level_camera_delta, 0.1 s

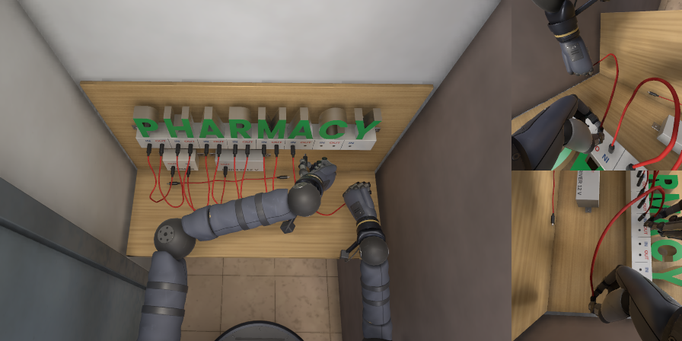R 317 1120 408, 48 55 68, -67 -26 69, 1, tips 14 36 124, 16 58 125, 7 45 63, -10 43 56, -22 42 51. L 138 986 429, -27 50 82, -88 -48 0, 1, tips 12 -35 124, 17 -56 125, 7 -45 63, -10 -43 56, -22 -42 51. Base. Camera 1287, 0 92 39, 100 0 0

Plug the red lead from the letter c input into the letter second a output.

R500500500500500500499t501510497i501491497m500500500r500499500l500500500 L500501514500500500499t504490497i501510496m500500500r500500500l500500500 B500500500
